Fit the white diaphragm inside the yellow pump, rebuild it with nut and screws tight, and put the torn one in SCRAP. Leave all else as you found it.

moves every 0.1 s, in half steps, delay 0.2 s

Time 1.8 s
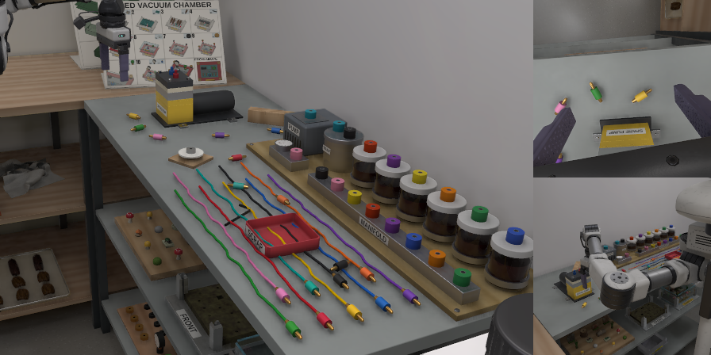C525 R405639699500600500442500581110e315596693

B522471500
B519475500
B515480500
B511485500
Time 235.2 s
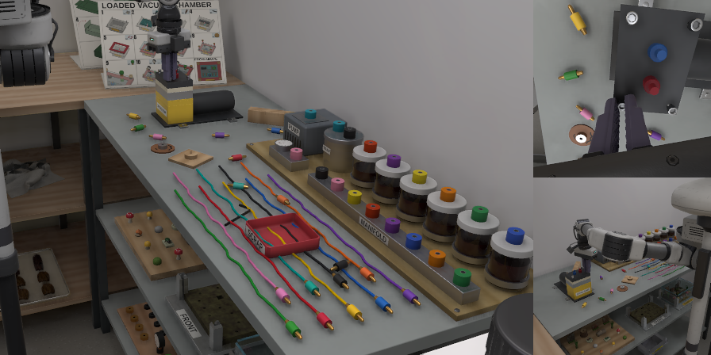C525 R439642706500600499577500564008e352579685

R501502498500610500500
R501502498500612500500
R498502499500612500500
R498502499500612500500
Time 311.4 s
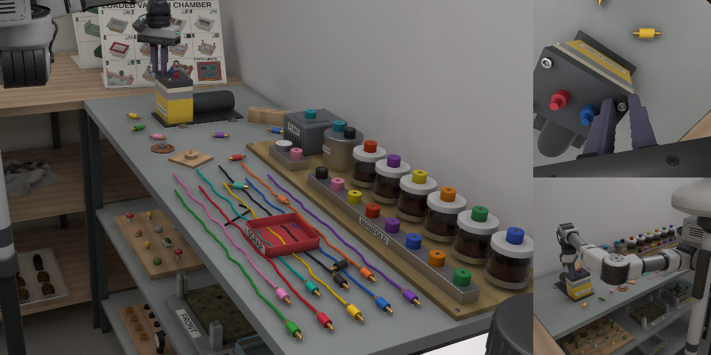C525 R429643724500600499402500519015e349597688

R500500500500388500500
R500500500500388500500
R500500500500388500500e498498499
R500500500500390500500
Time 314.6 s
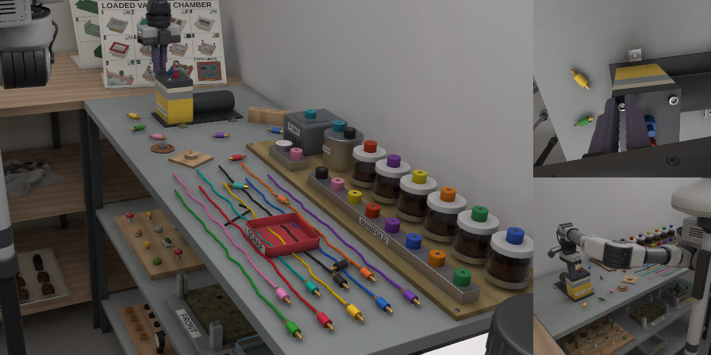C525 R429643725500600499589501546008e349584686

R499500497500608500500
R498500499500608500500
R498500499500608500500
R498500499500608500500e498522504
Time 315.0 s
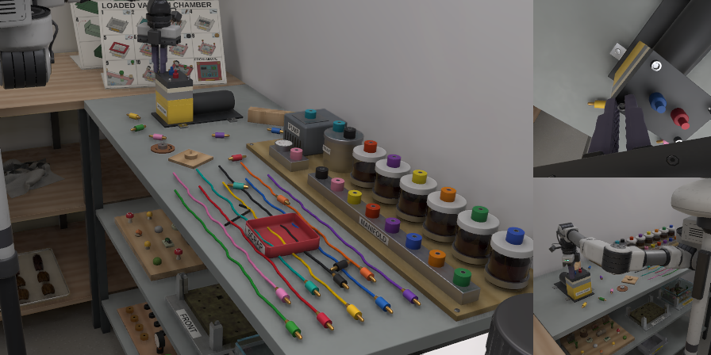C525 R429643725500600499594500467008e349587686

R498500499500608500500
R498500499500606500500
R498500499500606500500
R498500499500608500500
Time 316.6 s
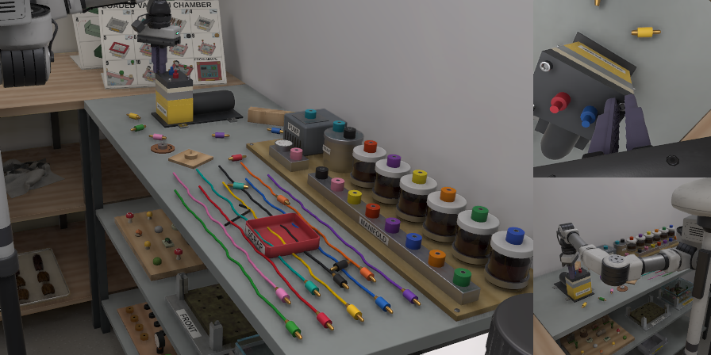C525 R429643724500600499409500541008e349598688

R500502500500530500500
hold
hold
hold
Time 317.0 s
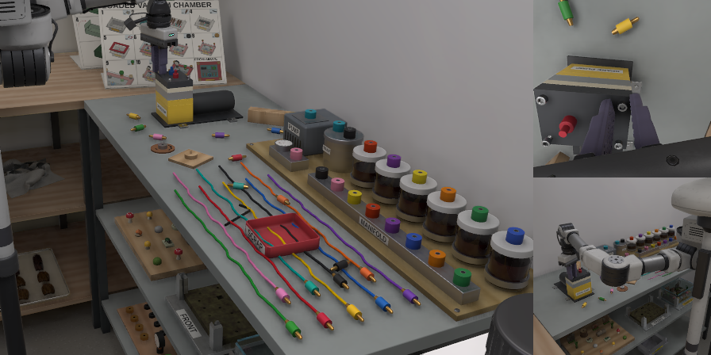C525 R429643724500600499429501571015e349598688

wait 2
R500498500500468500500
R500498500500434500500
R500500500500410500500
R500502500500396500500
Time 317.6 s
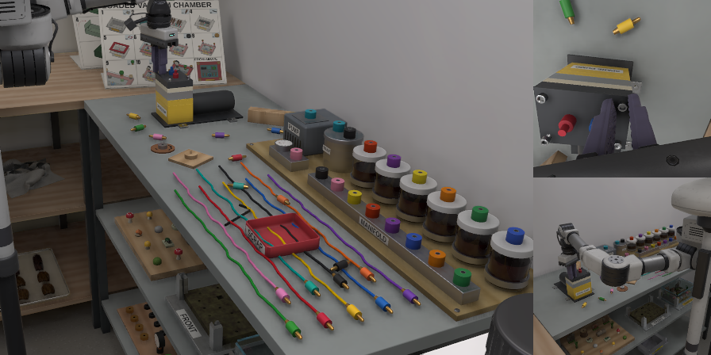C525 R429643724500600499423501564015e349598688

R500500500500390500500
R500498500500388500500
R500500500500388500500
R499500502500390500500
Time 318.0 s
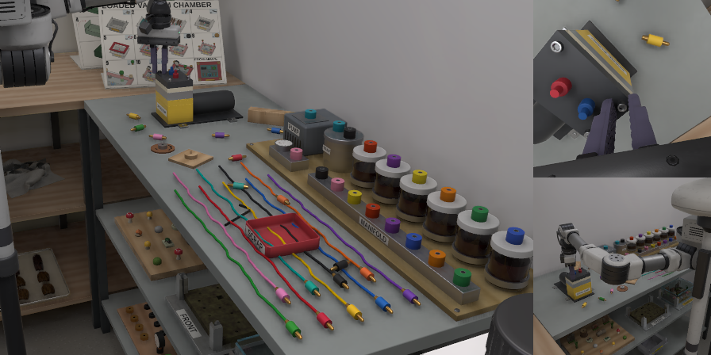C525 R429643724500600499401500485015e349596688

R500500500500390500500
R500500500500388500500e496500498
R500500500500388500500
R500500500500388500500
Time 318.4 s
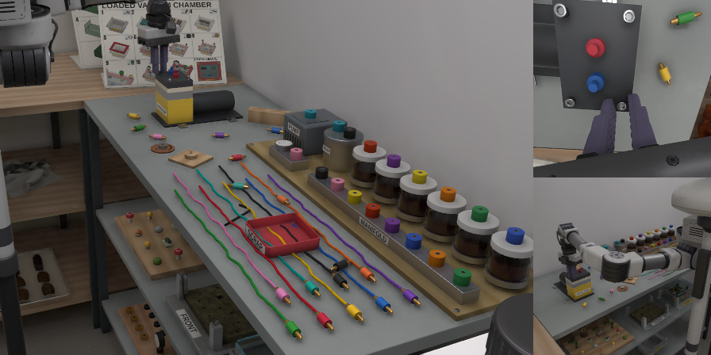C525 R429643724500600499436499423015e349594688

R500500500500388500500
R500500500500390500500
R500500500500390500500
R500500500500388500500
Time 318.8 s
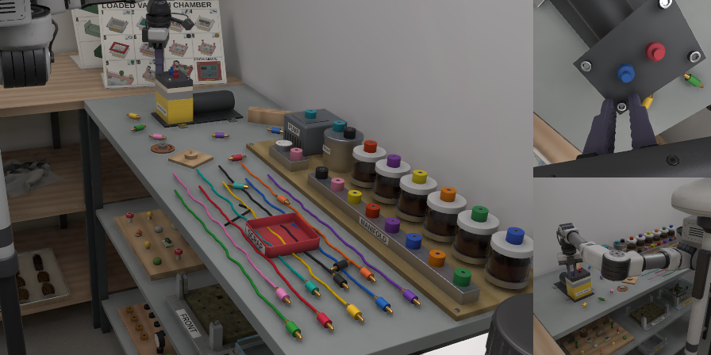C525 R429643724500600499515499401015e349593687

R500498500500388500500
R500498500500388500500
R500500500500388500500
R500500500500390500500
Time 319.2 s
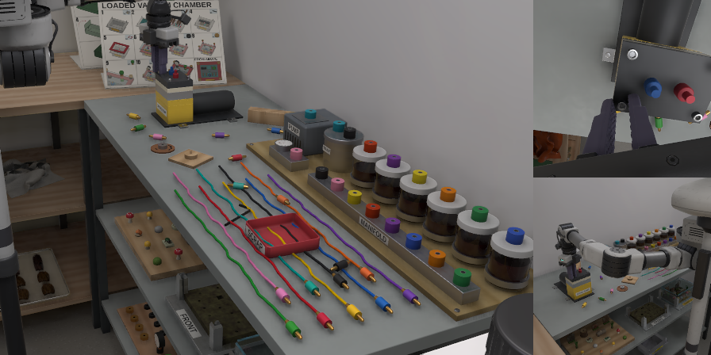C525 R429643724500600499583499445015e348590687

R500500500502390501500
R500500500500388500500
R500500500500388500500
R499500502500388500500
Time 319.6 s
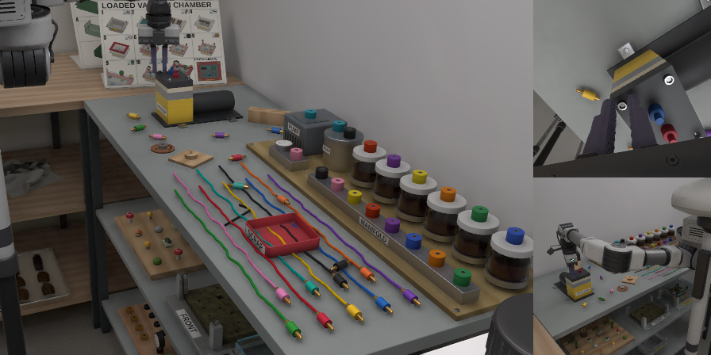C525 R429643724500600499597500524015e349586686

R500500500500390500500
R500500500500394500484
R500500500500420500500
R500500500500454500500
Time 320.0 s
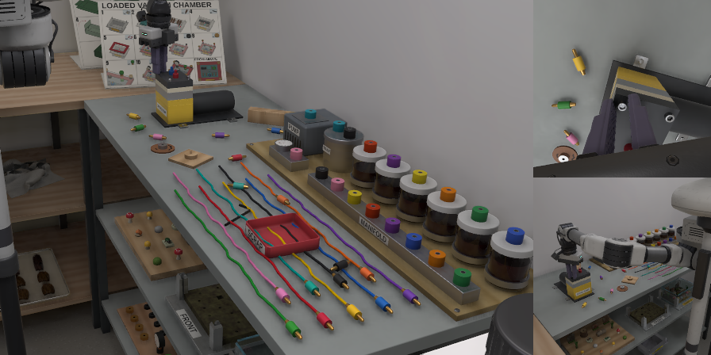C525 R429643724500600499547501588015e349582685

R500500500500496500500
R500500500500532500500
R500500500500570500500
R500500500500598500500
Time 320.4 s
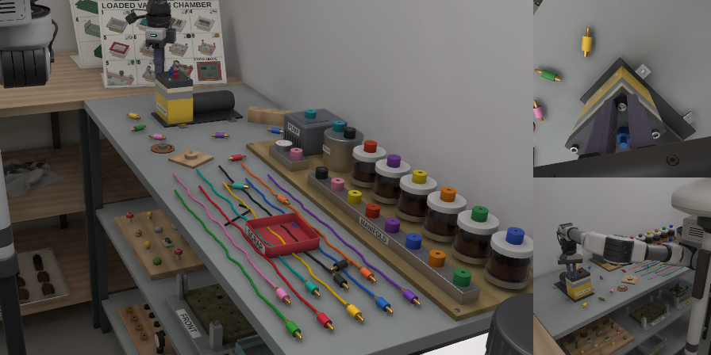C525 R429643724500600499512501599009e349579685

R500500500500608500500e497528505
R500500500500610500500
R500500500500612500500
R500500500500612500500
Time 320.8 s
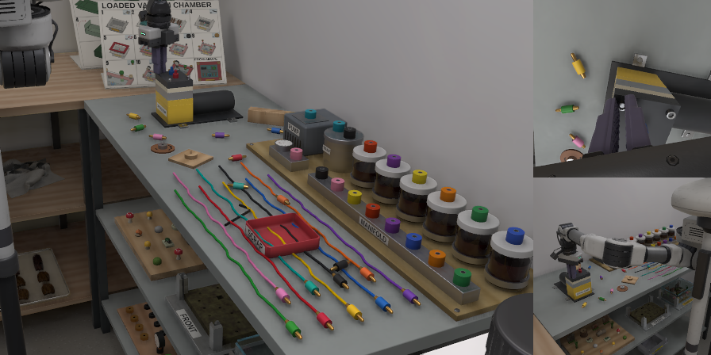C525 R429643724500600499570501572008e349583685

R500500500500612500500
R498500499500612500500
R498500499500610500500
R498500499500610500500
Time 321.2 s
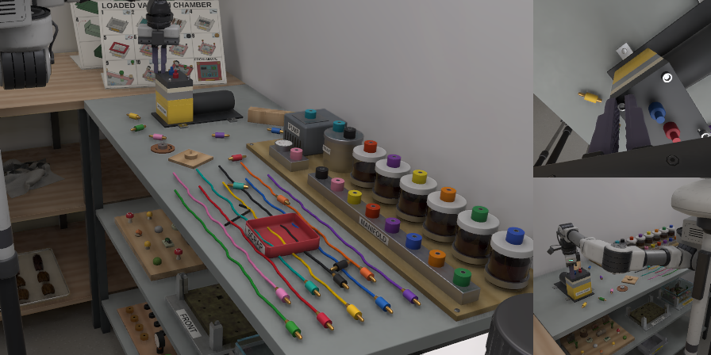C525 R429643725500600499600500496008e349587686

R498500499500612500500
R498500499500612500500
R498500499500612500500
R498500499500612500500e503516504
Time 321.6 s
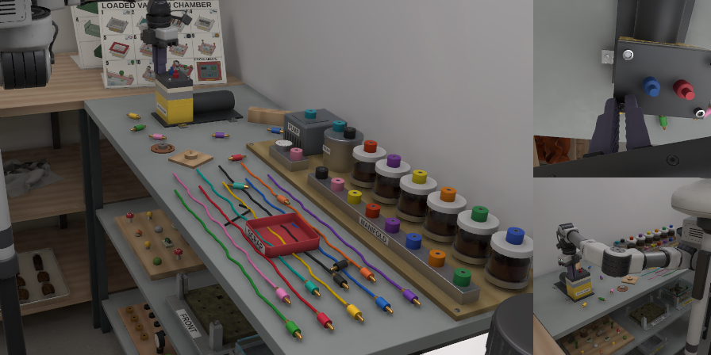C525 R429643724500600499564499423008e348590687

R498500499500610500500
R498500499500610500500
R498500499500612500500
R498500499500612500500
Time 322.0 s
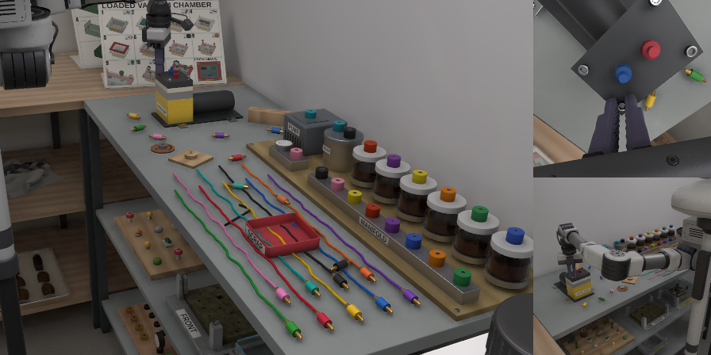C525 R429643724500600499486499401008e349593687

R498500499500612500500
R498500499500612500500
R500500500500612500500
R500500500500612500500
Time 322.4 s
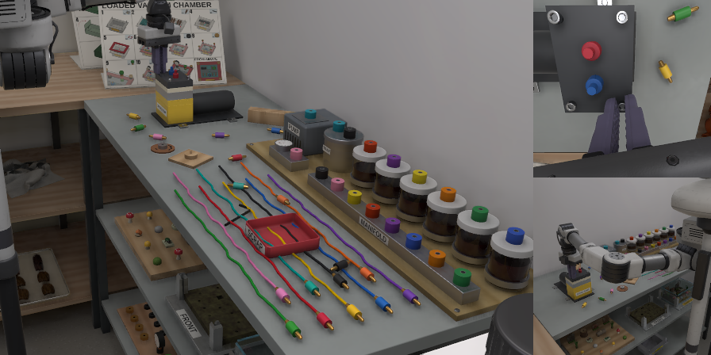C525 R429643724500600499412500453008e349596688

R500500500500614500500e499516502
R498500499500610500510
R498500499500594500507
R498500499500574500500
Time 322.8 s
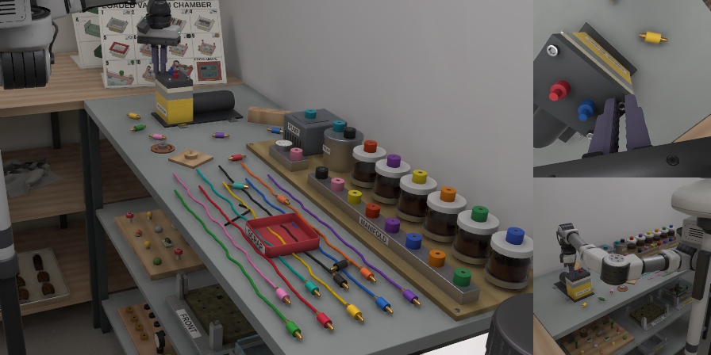C525 R429643725500600499403500523008e349598688

R500500500500544500500
hold
hold
hold
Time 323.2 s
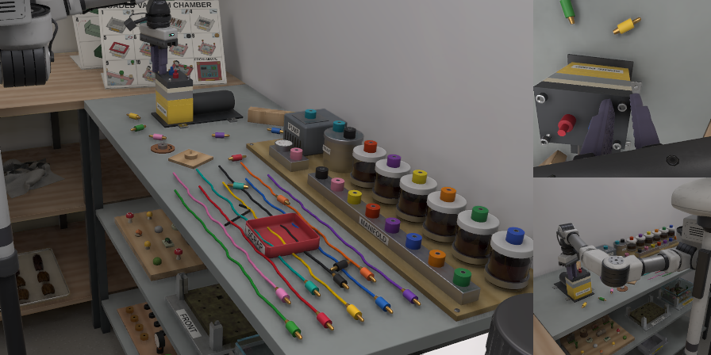C525 R429643724500600499428501570019e349599688

hold
hold
R500498500502454501500
R500496500500408500500
R500496500500390500500
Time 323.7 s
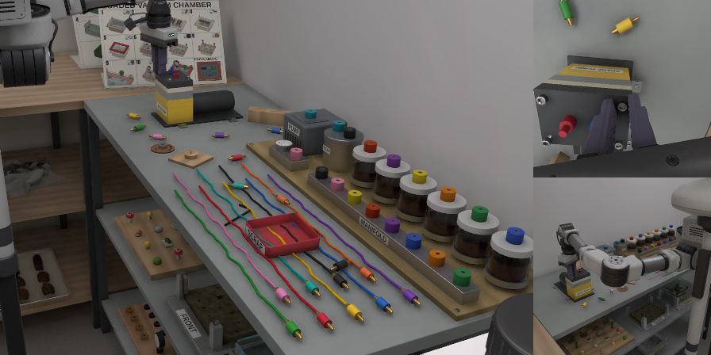C525 R429643724500600499426501568015e349599688

R500496500500390500500
R500496500500390500500
R500496500500390500500
R500496500500390500500
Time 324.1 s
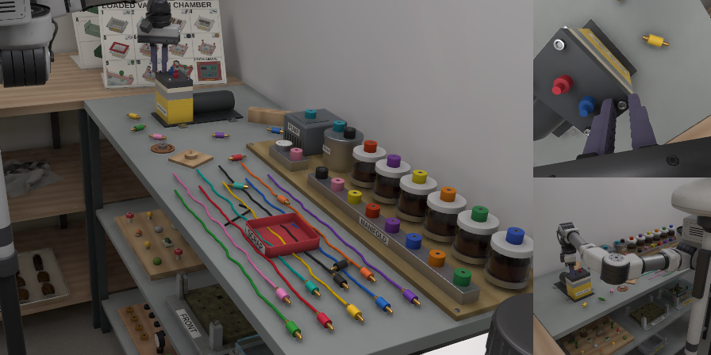C525 R429642724500600500400500493015e349597688

R500494500500390500500
R500496500500388500500
R500496500500388500500
R500496500501390498500
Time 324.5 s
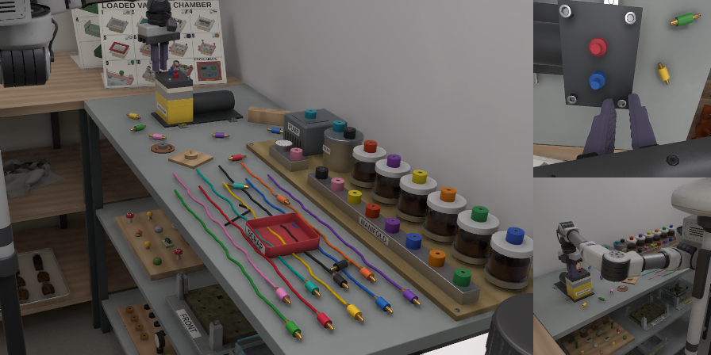C525 R429641724500600499438499422015e349594688

R500494500501394498500
R500484500500420500500
R504474497500446500500
R522478489500460500500
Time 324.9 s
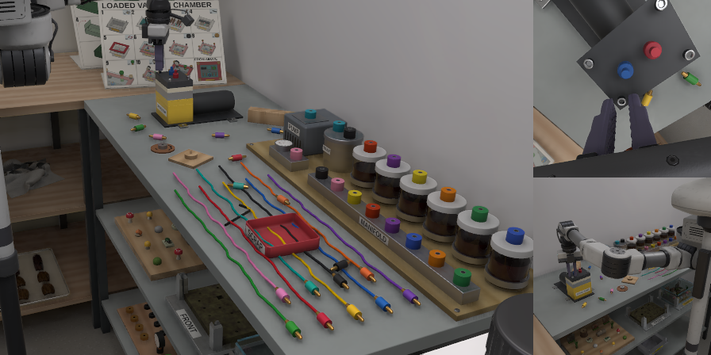C525 R429640724500600500512500401015e348591687

R542488475500462500500
R568496461500462500500
R580500454500462500500
R574502457500462500500
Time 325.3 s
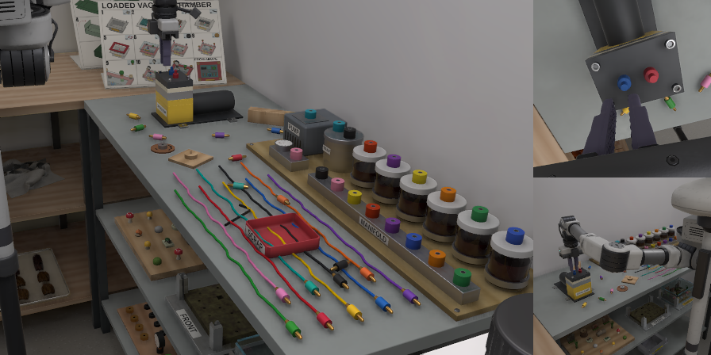C525 R435636721500600500543500409015e352587687

R558506467500462500500
R532516481499462497500
R513522493499456497500
R503518499500432500500
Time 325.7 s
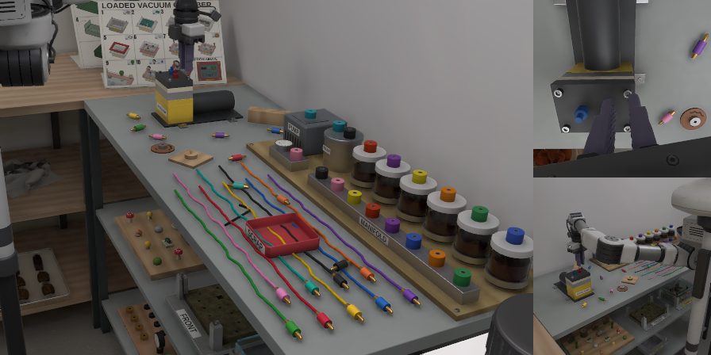C525 R450637712499600499566500425015e363585690

R500510500500406500500
R500504500500392500500
R499504502500390500500e500490496
R500502500500390500500
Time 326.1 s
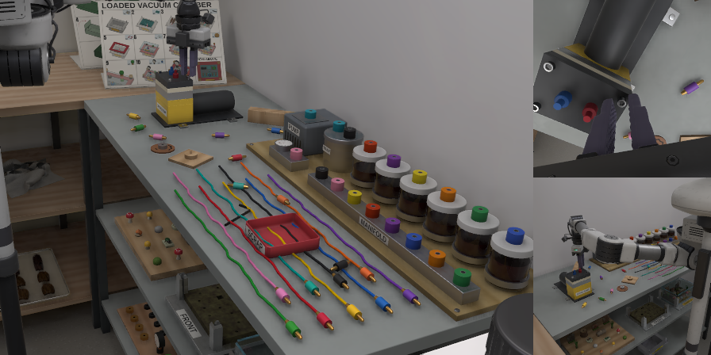C525 R451641712500600499596500473015e364584689

R500504500500388500500
R500502500500388500500
R500504500500390500500
R500504500500390500500
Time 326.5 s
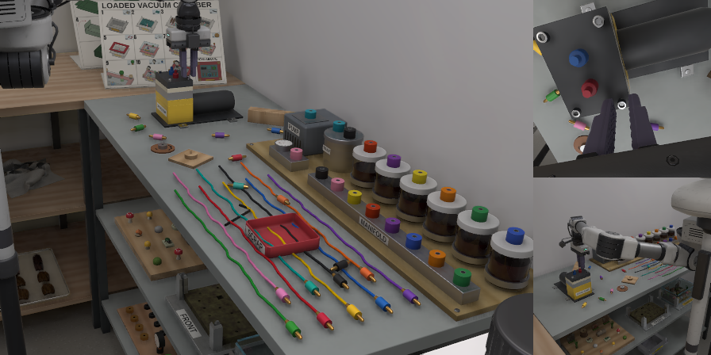C525 R451641712500600499585501553015e365581688

R500504500500398500500
R500502500500436500500
R500500500
R499500502500496500500
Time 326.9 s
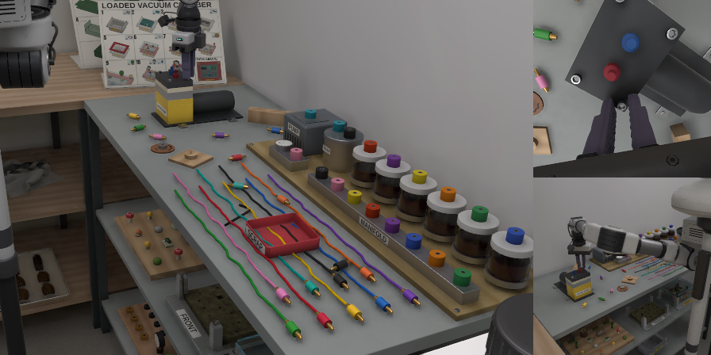C525 R451642712500600499522501598015e366575687

hold
R500500500
R500500500500500500484
hold
R498500499
hold
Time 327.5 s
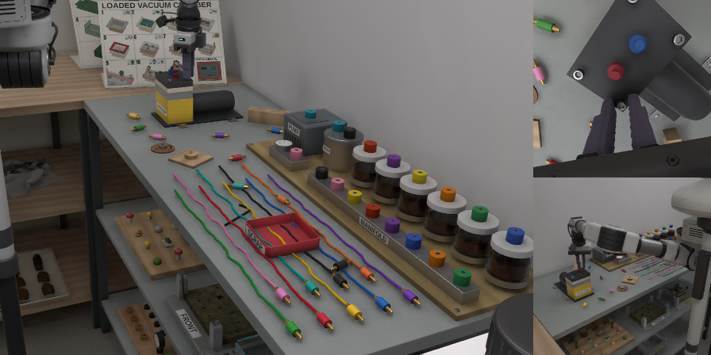C525 R451642712500600499520501598015e365575687

hold
hold
R500500500500506500500
R500500500500532500500
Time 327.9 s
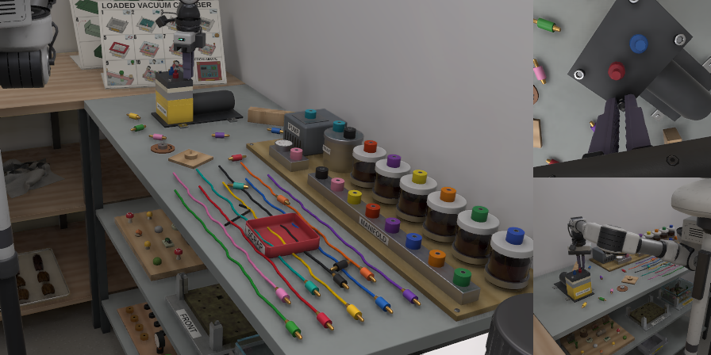C525 R451642712500600499520501598008e365575687

R500500500500560500500
R500500500500586500500
R500500500500604500500
R500502500500610500500e495530509
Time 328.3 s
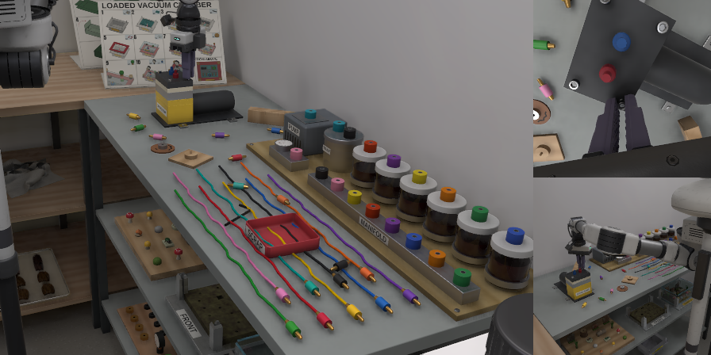C525 R451642712500600499549501587008e365577687

R500502500500610500500
R500502500500612500500
R500502500500612500500
R500502500500610500500
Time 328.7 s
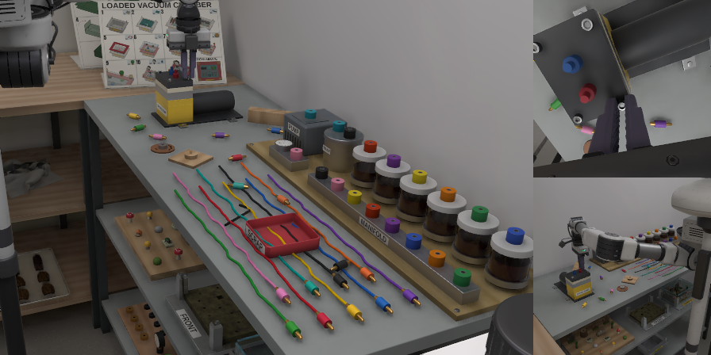C525 R451642712500600499597500523008e364582689

R500502500500610500500
R500502500500612500500
R498502499500612500500
R498502499500612500500
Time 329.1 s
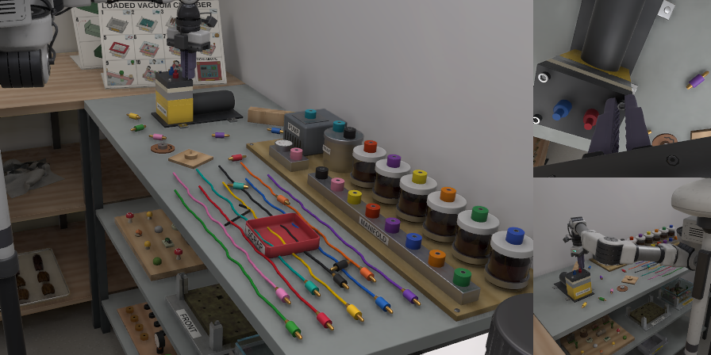C525 R451642712500600499582500443008e364586690

R498502499500612500500e498522504
R498502499500610500500
R500502500500610500500
R500502500500612500500
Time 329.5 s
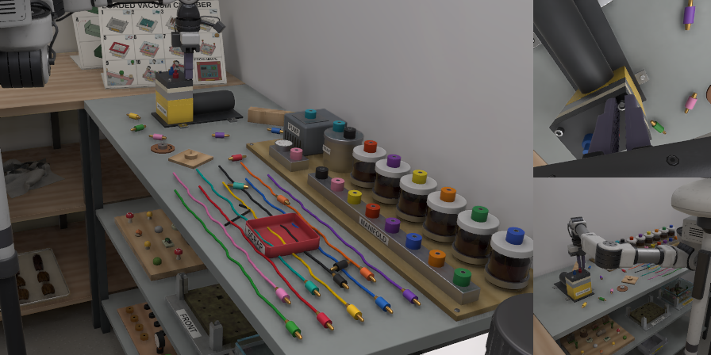C525 R451642712500600499513499401008e364590690

R498502499500612500500
R498502499500612500500
R498502499500612500500
R500502500500610500500
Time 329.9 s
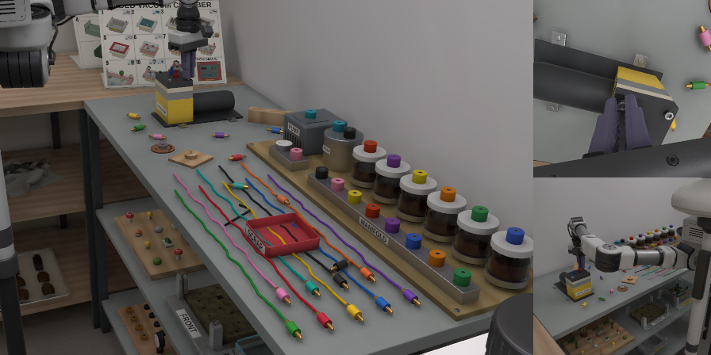C525 R451642712500600499435499424008e364593691

R500502500500610500500
R500502500500612500500
R500502500500612500500e497516501
R500502500500612500500
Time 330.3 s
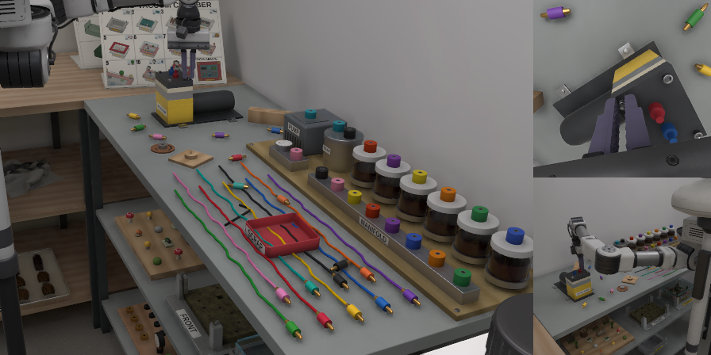C525 R451642712500600499400500497008e365595691

R500502500500608500510
R500502500500586500507
R500502500500560500500
R500502500500532500500
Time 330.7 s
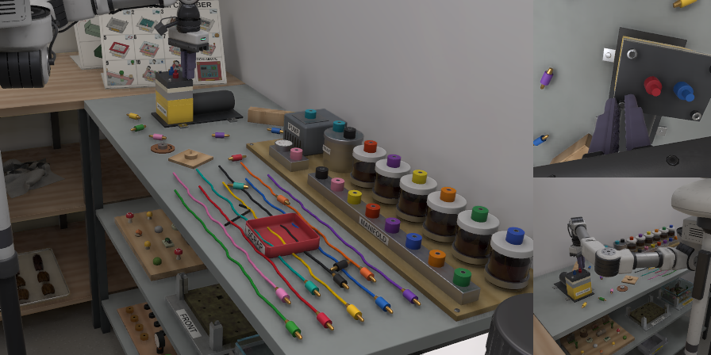C525 R451642712500600499428500570008e365597691

R500500500500512500500
hold
hold
hold
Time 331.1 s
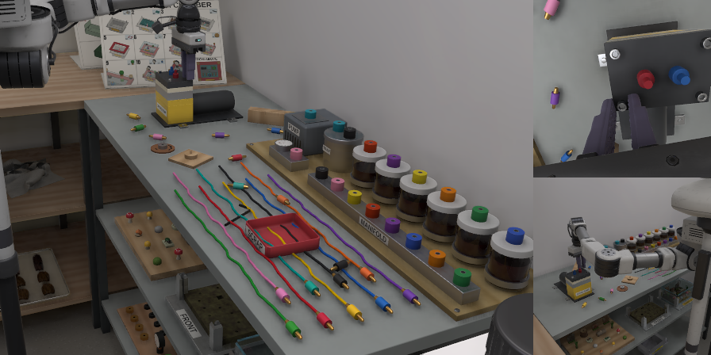C525 R451642712500600499445500583015e365598692

hold
R500500500500462500500
R500500500500424500500
R500500500500402500500
R500500500500394500500
R500498500500390500500
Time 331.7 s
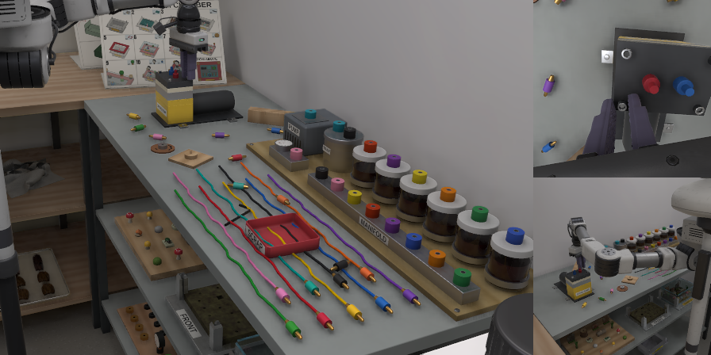C525 R451643712500600499424500565015e365597691

R500498500500388500500e500498500
R500500500500388500500
R500502500500390500500
R500500500500390500500
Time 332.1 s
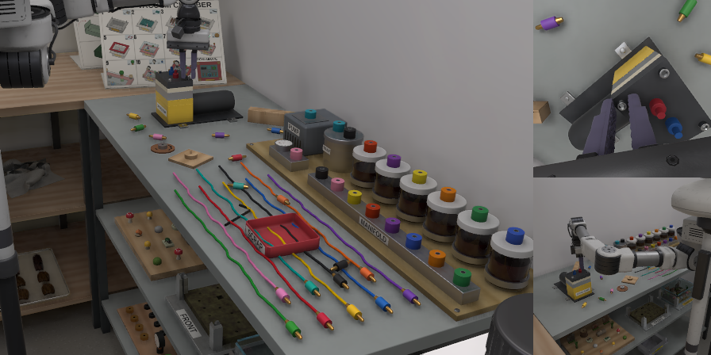C525 R451642712500600499401500489015e365595691

R500500500500388500500
R500500500500388500500
R500500500500388500500
R500500500500388500500
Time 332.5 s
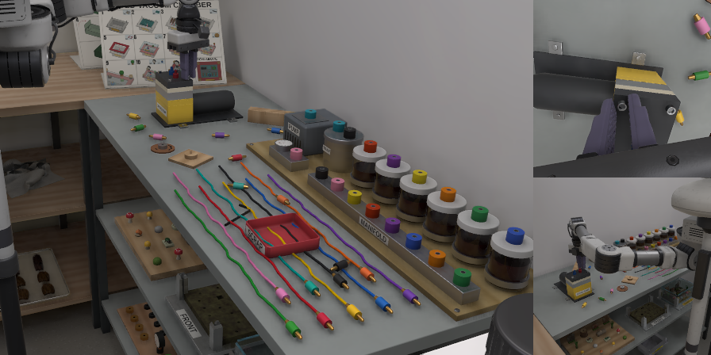C525 R451642712500600499441499419015e365593691

R500500500500388500500
R500500500500390500500
R500500500500390500500
R500498500500388500500
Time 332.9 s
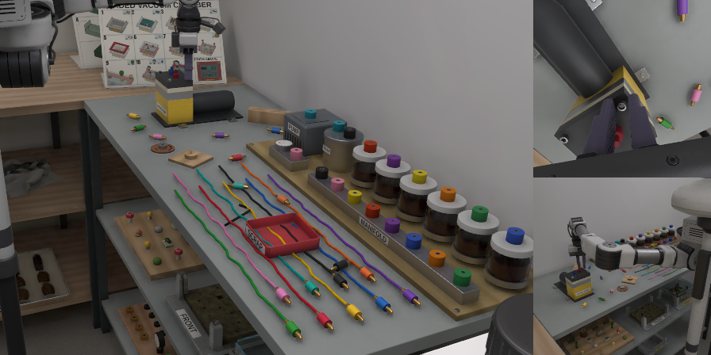C525 R451643712500600499521499402015e364590691

R500498500500388500500
R500500500500388500500
R500500500500390500500
R499500502500390500500
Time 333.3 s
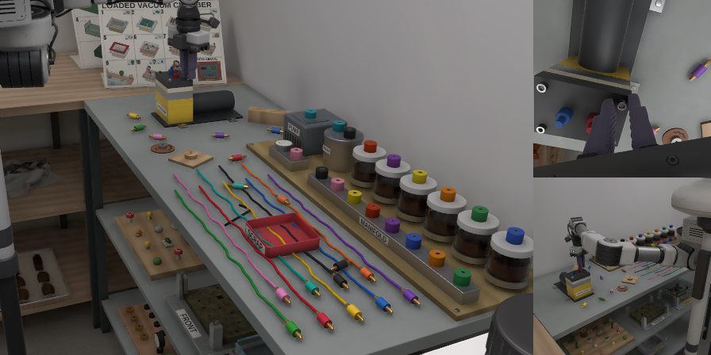C525 R451642712500600499586499450015e364587690

R500500500500388500500
R500500500500388500500
R500500500500388500500
R500500500500388500500e503482495
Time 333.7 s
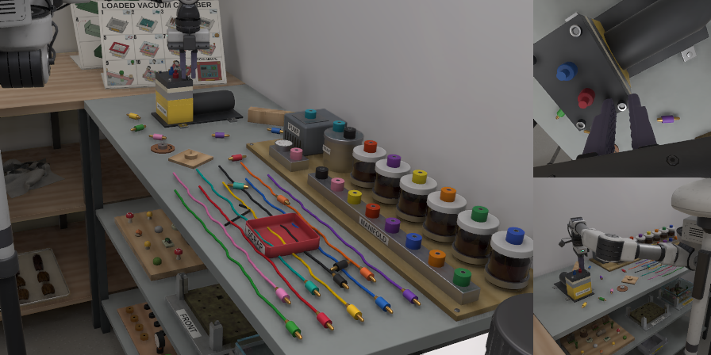C525 R451642712500600499595500530015e364582689

R500500500500394500485
R500498500500418500500
R500500500500450500500
R500500500500496500500
